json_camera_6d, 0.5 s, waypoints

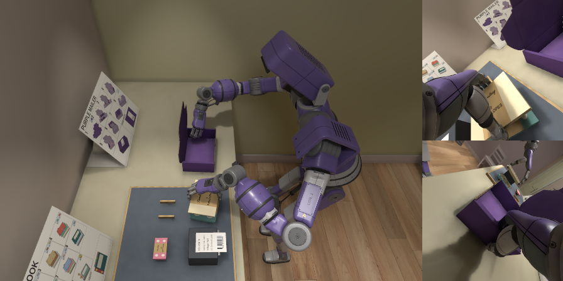R -77 -33 1627, -29 64 71, -1 74 -67, 5, tips 15 41 123, 22 61 124, 3 60 126, -13 60 122. L -22 229 1280, -3 67 74, 98 16 -11, 96, tips 15 13 122, 21 -112 119, 4 -111 123, -12 -109 121. Base. Camera 2048, 1 -67 -74
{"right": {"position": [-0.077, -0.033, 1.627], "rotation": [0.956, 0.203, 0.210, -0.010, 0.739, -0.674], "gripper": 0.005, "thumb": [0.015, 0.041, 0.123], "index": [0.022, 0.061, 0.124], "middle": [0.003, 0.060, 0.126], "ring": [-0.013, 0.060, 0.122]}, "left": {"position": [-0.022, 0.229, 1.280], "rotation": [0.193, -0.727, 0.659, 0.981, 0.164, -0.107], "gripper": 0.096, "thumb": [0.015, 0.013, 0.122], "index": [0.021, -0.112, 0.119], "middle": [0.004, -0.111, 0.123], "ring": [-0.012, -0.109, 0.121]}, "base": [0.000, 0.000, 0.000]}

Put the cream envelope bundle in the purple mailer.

{"right": {"position": [-0.077, -0.033, 1.626], "rotation": [0.957, 0.203, 0.207, -0.011, 0.739, -0.674], "gripper": 0.019, "thumb": [0.015, 0.029, 0.124], "index": [0.022, 0.069, 0.125], "middle": [0.003, 0.069, 0.126], "ring": [-0.013, 0.068, 0.122]}, "left": {"position": [-0.021, 0.263, 1.323], "rotation": [0.192, -0.727, 0.660, 0.981, 0.164, -0.105], "gripper": 0.096, "thumb": [0.014, 0.022, 0.118], "index": [0.021, -0.117, 0.117], "middle": [0.004, -0.116, 0.120], "ring": [-0.012, -0.117, 0.116]}, "base": [0.000, 0.000, 0.000]}
